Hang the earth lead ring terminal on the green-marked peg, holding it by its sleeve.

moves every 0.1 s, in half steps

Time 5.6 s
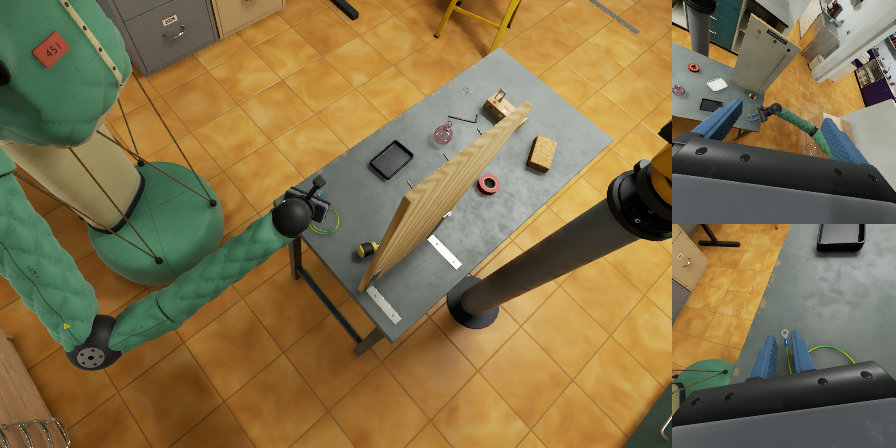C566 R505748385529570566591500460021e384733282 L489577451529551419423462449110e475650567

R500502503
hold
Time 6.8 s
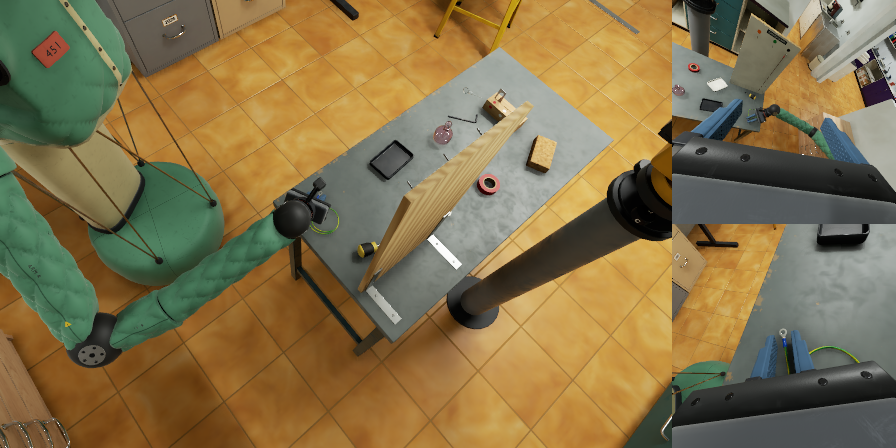C566 R505751386530569566591500459021e383735283 L489577451529551419423462449110e475650567

hold
hold
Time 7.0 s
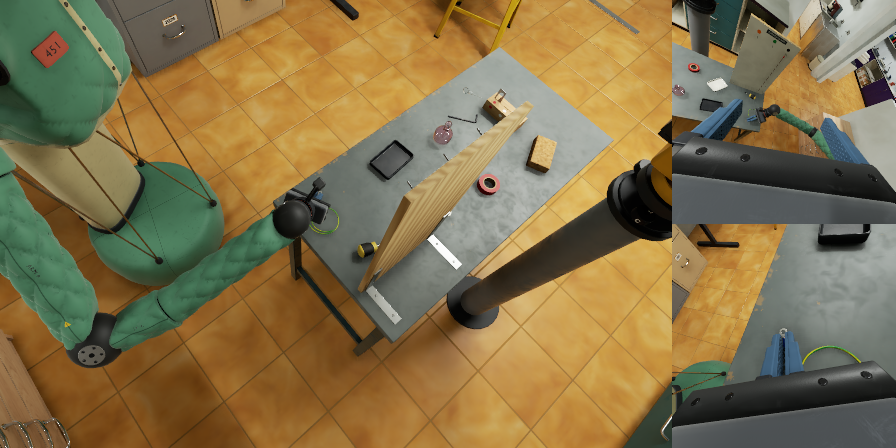C566 R505751386530569566591500459005e383735283 L489577451529551419423462449110e475650567

hold
hold
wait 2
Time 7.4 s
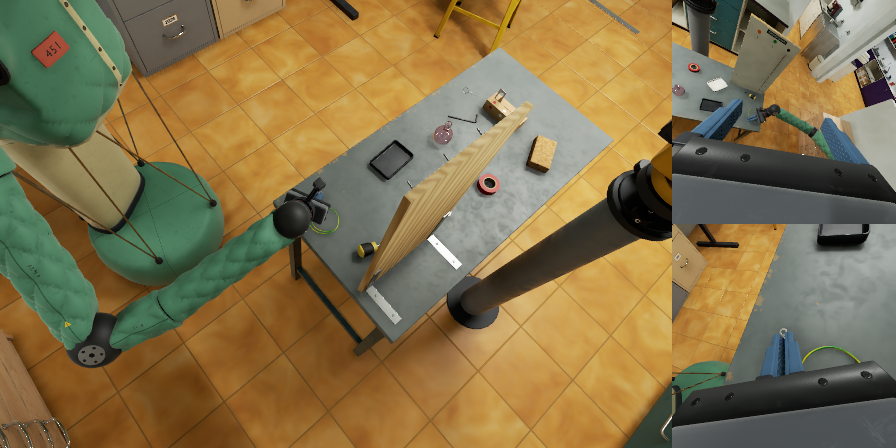C566 R505751386530569566591500459005e383735283 L489577451529551419423462449110e475650567

R498482499
R497462500501502496500
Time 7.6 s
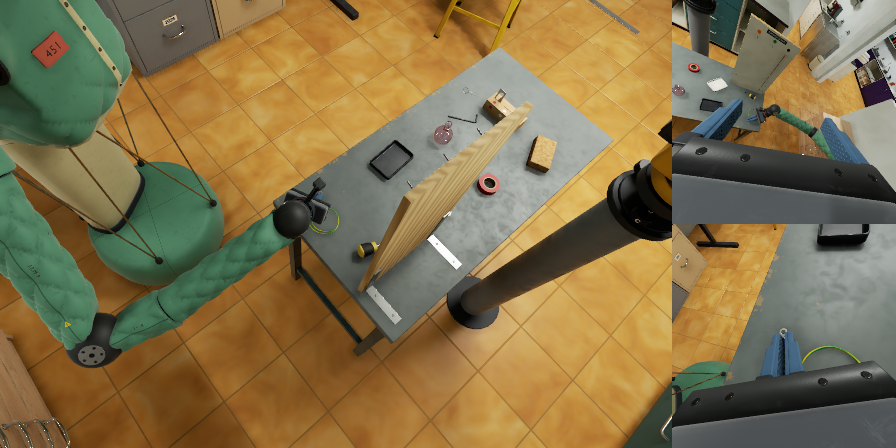C566 R505750386530569566591500459005e383734283 L489577451529551419423462449110e475650567

R497450500507502485500
R498450499512502476500
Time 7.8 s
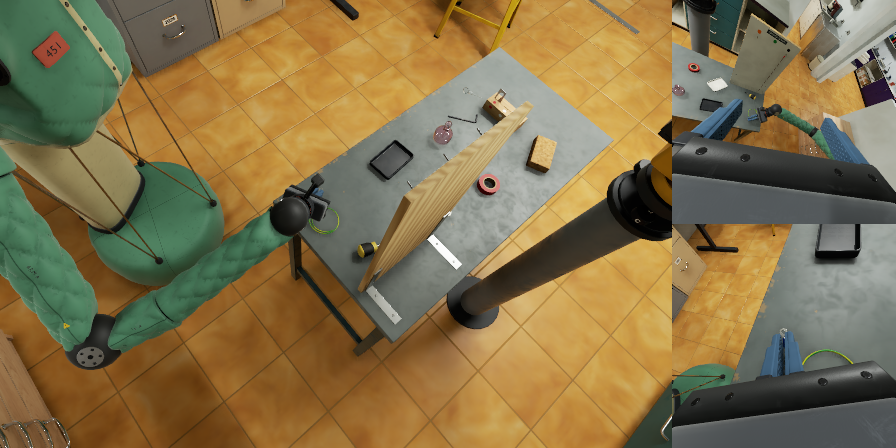C566 R505745386534566567591497458005e382734282 L489577451528551419423462449110e475650567

R498444499517504470500
R498442499517504467500
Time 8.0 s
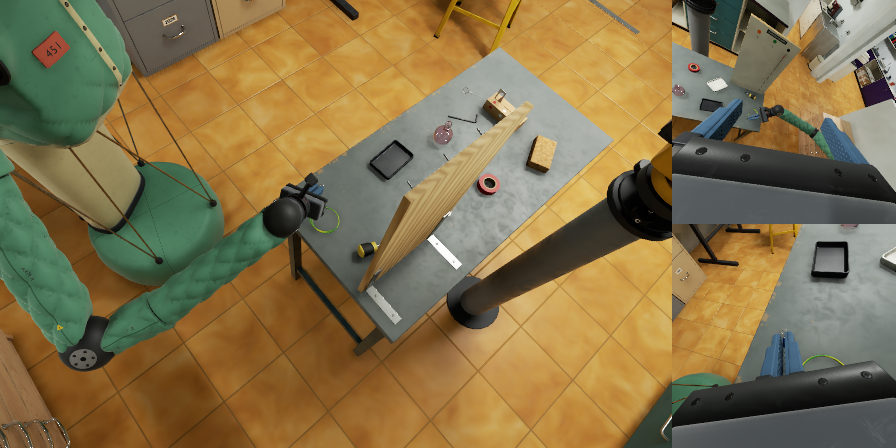C566 R505740386541558570589490456005e378735282 L489577451529551419423462449110e475650567

R498440499519506466500e460524513
R501440498519506466500
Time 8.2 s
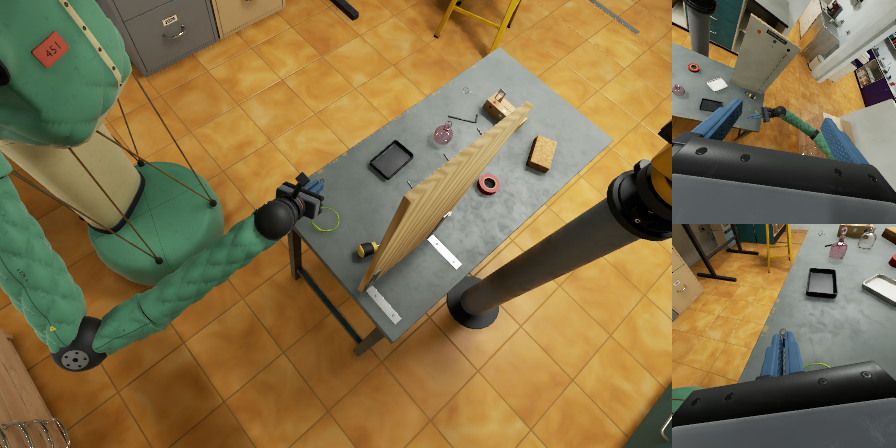C566 R505733386549548573587481454005e374738282 L489577451529551419423462449110e475650567

R501440498517508465500
R503440497517508465500
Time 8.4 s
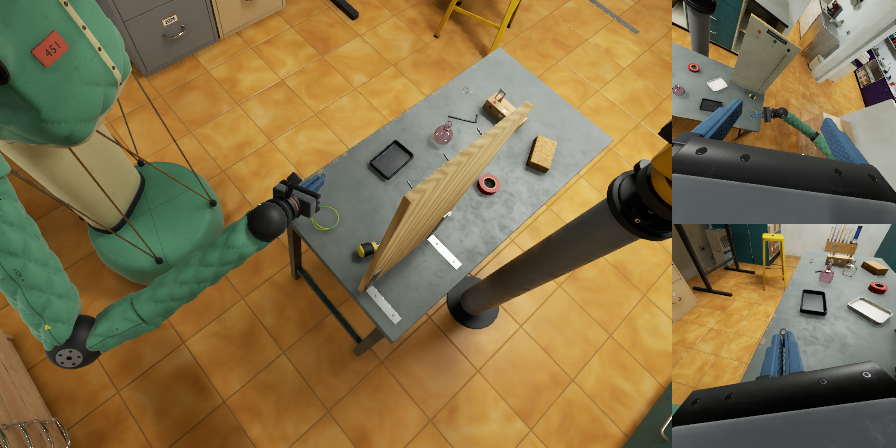C566 R506729386555539574584475451005e369740284 L489577451529551419423462449110e475650567

R504440495516508466500
R504438495514510465500
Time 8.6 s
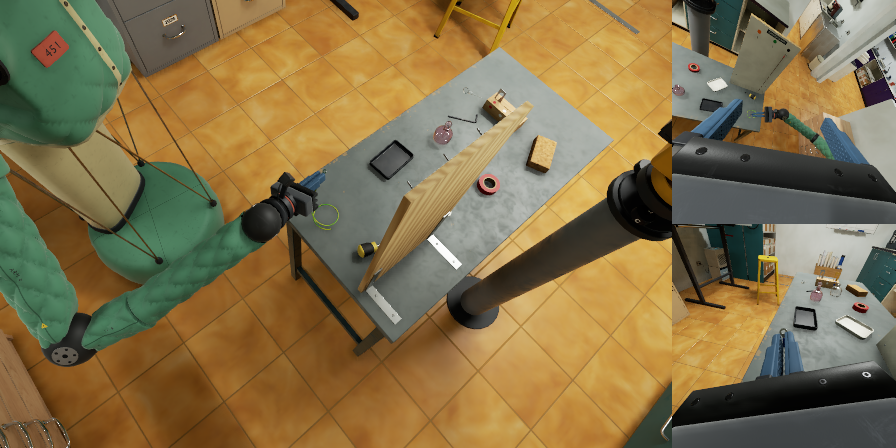C566 R506721385562525574577466446005e366742285 L489577451529551419423462449110e475650567

R504438495514510465500
R507442495516510466500
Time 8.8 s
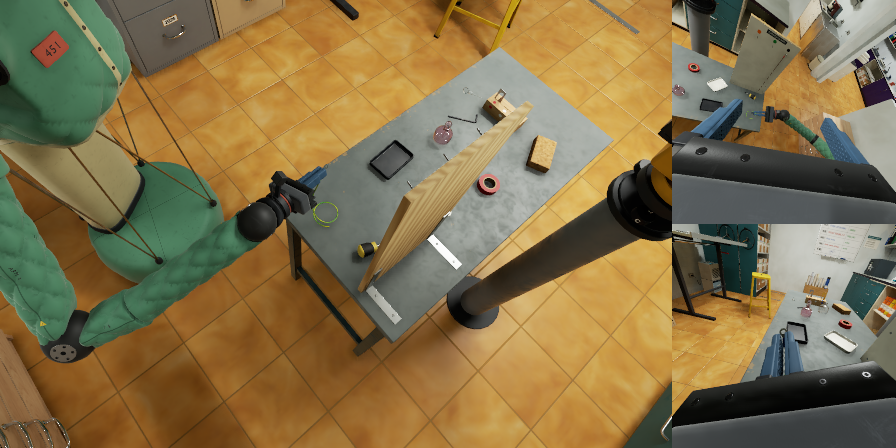C566 R507714385568512573570460441005e364744287 L489577451529551419423462449110e475650567

R510442495516512466500
R510442495514514465500
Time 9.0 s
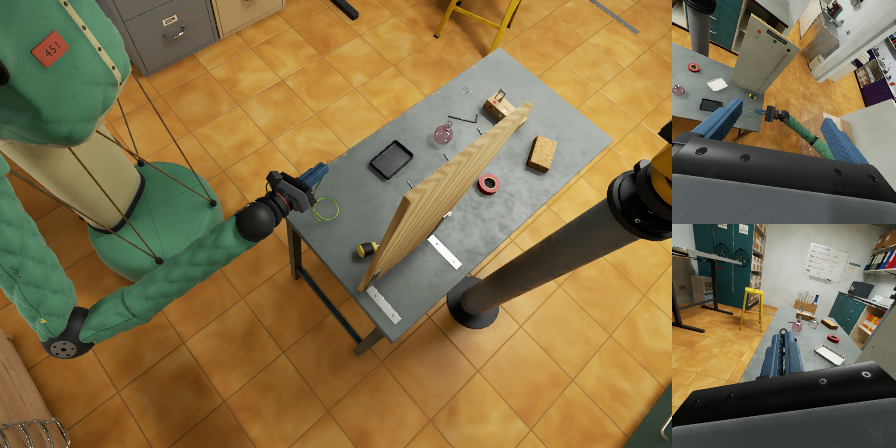C566 R508708384571500570562455436005e362747290 L489577451529551419423462449110e475650567

R509438492514514465500
R509440492514514468500
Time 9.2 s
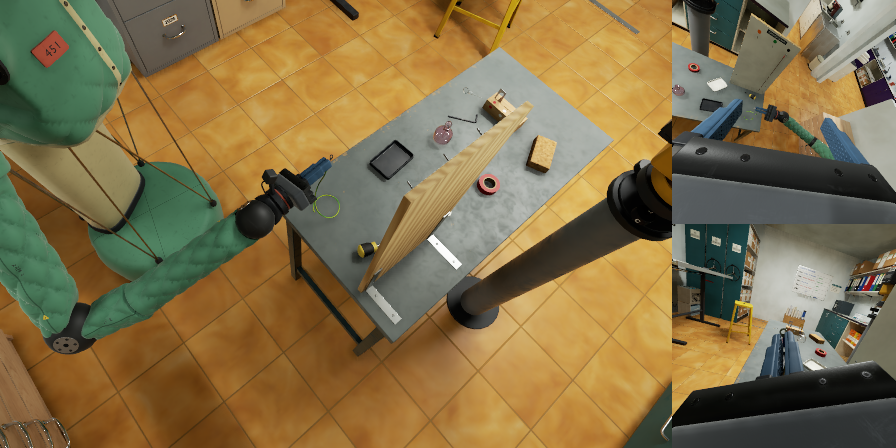C566 R509702384574486566553451431005e362748292 L489577451529551419423462449110e475650567

R512440492514514468500e515520534
R515440492513516466500e511552586
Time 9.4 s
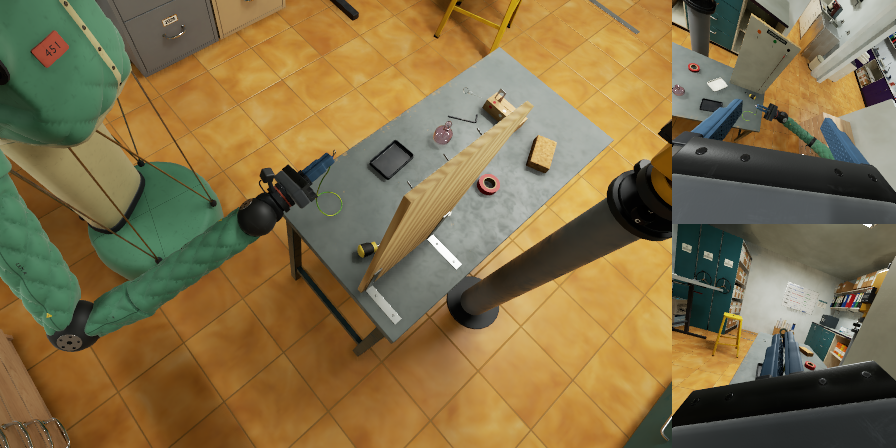C566 R511696383575474561543449425005e363750295 L489577451529551419423462449110e475650567

R518440489512520471500
R519436487515524473500e512572652
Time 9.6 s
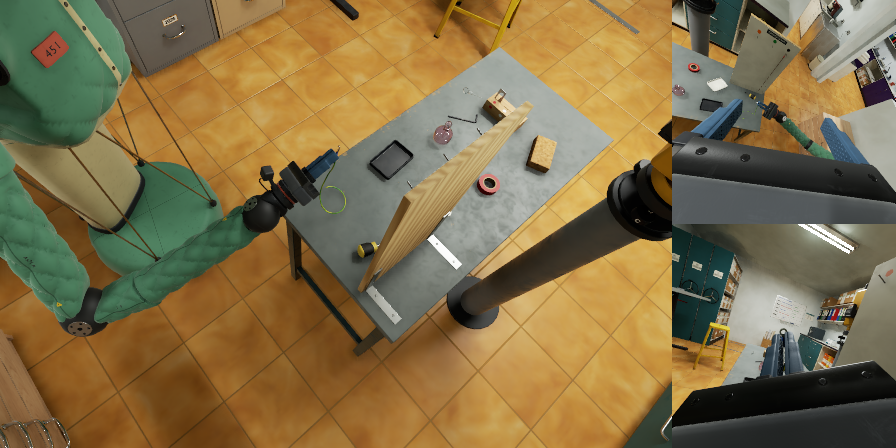C566 R513691382575466556535448422005e364756306 L489577451529551419423462449110e475650567

R519432484515528479500
R521432481514530483500
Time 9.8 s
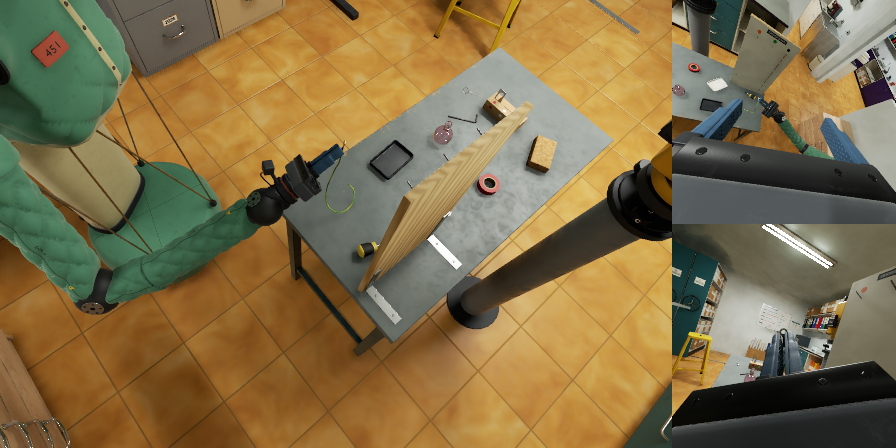C566 R515684381576456547522450416005e366761318 L489577451529551419423462449110e475650567

R524432478513532485500
R527434478513534488500
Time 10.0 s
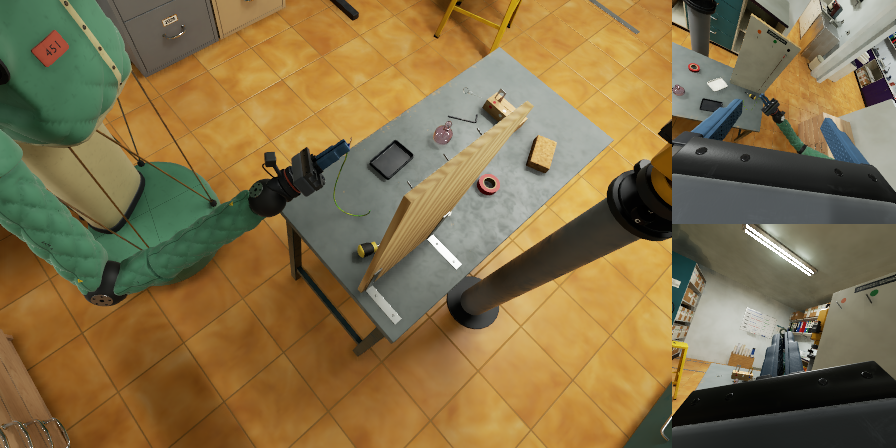C566 R519676378579448533506454411005e370762323 L489577451529551419423462449110e475650566

R529434478513536488500e566478496
R531438473512536489500e563494540
